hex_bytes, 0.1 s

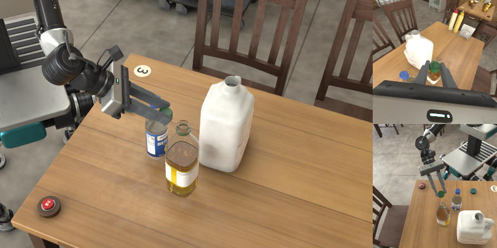R -36 897 803, 78 62 8, 11 0 -99, 35. Camera 1205, 1 76 65, 100 -2 0

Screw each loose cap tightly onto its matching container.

8448268708258207F1FF5
